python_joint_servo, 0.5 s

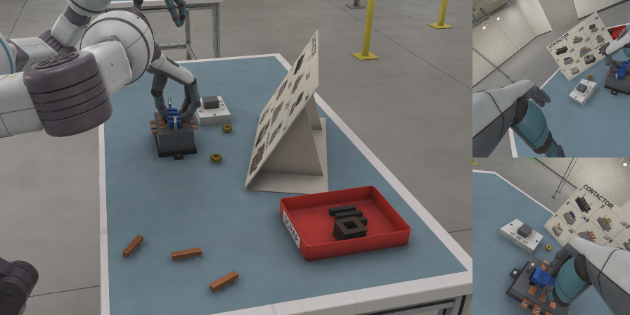R joints 139 4 -92 105 72 -80 82, 596 287 90, -10 -3 -99, 92 38 -10, 25, tips 22 34 153, 29 80 154, 6 79 154. L joints 24 71 63 115 84 -107 8, 465 627 240, 0 0 -100, -100 0 0, 119, tips 21 14 152, 30 -130 154, 6 -130 154. Torso joints 289. Base. Camera 949 -972 676, -13 86 -49, 99 15 0
right.servo_j([2.427, 0.074, -1.599, 1.836, 1.255, -1.391, 1.429])
right.gripper.move(0.025)
right.move_thumb(0.022, 0.034, 0.153)
right.move_index(0.029, 0.080, 0.154)
right.move_middle(0.006, 0.079, 0.154)
left.servo_j([0.424, 1.231, 1.105, 2.015, 1.462, -1.872, 0.143])
left.gripper.move(0.119)
left.move_thumb(0.021, 0.014, 0.152)
left.move_index(0.030, -0.130, 0.154)
left.move_middle(0.006, -0.130, 0.154)
torso.move(0.289)
base.move(0.000, 0.000, 0.000)

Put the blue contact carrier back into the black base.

right.servo_j([2.437, 0.079, -1.620, 1.868, 1.196, -1.368, 1.475])
right.gripper.move(0.010)
right.move_thumb(0.023, 0.047, 0.150)
right.move_index(0.030, 0.071, 0.152)
right.move_middle(0.006, 0.075, 0.152)
left.servo_j([0.425, 1.232, 1.106, 2.015, 1.462, -1.873, 0.143])
